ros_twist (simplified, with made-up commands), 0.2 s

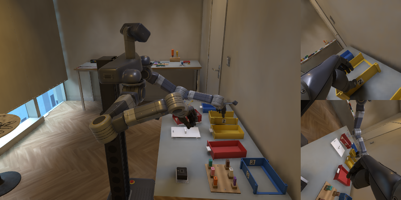R 362 -314 1092, 42 14 -90, -4 99 13, 0, tips 9 48 118, 19 40 120, 1 52 126, -12 51 122, -28 53 109. L 645 191 922, 21 24 -95, -22 -93 -29, 28, tips 15 -25 124, 21 -69 125, 4 -68 125, -13 -69 121, -28 -70 109. Base. Camera 291 -1188 1570, -12 92 -36, 99 11 -4

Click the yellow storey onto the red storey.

right_twist: {linear: {x: 0.000, y: 0.000, z: 0.000}, angular: {x: 0.00, y: 0.00, z: 0.00}}
right_gripper: {position: 0.001}
right_thumb: {thumb_x: -0.014, thumb_y: -0.075, thumb_z: 0.045}
right_index: {index_x: 0.011, index_y: 0.047, index_z: 0.033}
right_middle: {middle_x: -0.004, middle_y: 0.020, middle_z: 0.017}
right_ring: {ring_x: 0.000, ring_y: 0.000, ring_z: 0.000}
right_little: {little_x: 0.000, little_y: 0.000, little_z: 0.000}
left_twist: {linear: {x: 0.004, y: -0.003, z: -0.112}, angular: {x: 0.03, y: 0.04, z: 0.00}}
left_gripper: {position: 0.021}
left_thumb: {thumb_x: 0.000, thumb_y: -0.013, thumb_z: 0.000}
left_index: {index_x: 0.000, index_y: 0.011, index_z: 0.000}
left_middle: {middle_x: 0.000, middle_y: 0.015, middle_z: 0.000}
left_ring: {ring_x: 0.000, ring_y: 0.011, ring_z: 0.000}
left_little: {little_x: -0.001, little_y: 0.018, little_z: 0.000}
cmd_vel: {linear: {x: 0.000, y: 0.000}, angular: {z: 0.00}}
